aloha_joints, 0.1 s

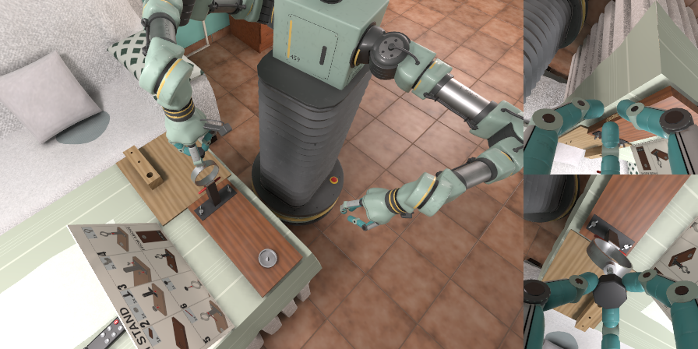R joints 116 6 -109 61 -94 109 -159, 570 -21 1091, -1 1 -100, 100 -9 -1, 27, tips 0 -22 145, 18 11 144, -18 10 144. L joints 57 85 -62 115 -96 80 62, 386 359 912, 12 -46 -88, 54 78 -33, 16, tips 0 16 147, 14 -8 146, -14 -8 146. Torso joints 337. Base. Camera 776 347 1656, -39 -31 -87, -61 79 -1
[0.999, 1.479, -1.085, 2.015, -1.683, 1.392, 1.074, 0.11, 0.000, 0.016, 0.147, 0.014, -0.008, 0.146, -0.014, -0.008, 0.146, 2.030, 0.102, -1.896, 1.068, -1.643, 1.904, -2.769, 0.19, 0.000, -0.022, 0.145, 0.018, 0.011, 0.144, -0.018, 0.010, 0.144, 0.337, 0.000, 0.000, 0.000]

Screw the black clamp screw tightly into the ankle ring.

[0.999, 1.479, -1.085, 2.015, -1.683, 1.392, 1.074, 0.11, 0.000, 0.016, 0.147, 0.014, -0.008, 0.146, -0.014, -0.008, 0.146, 2.021, 0.106, -1.893, 1.083, -1.646, 1.890, -2.751, 0.08, 0.000, -0.002, 0.134, -0.007, -0.004, 0.128, 0.006, -0.006, 0.127, 0.337, 0.000, 0.000, 0.000]
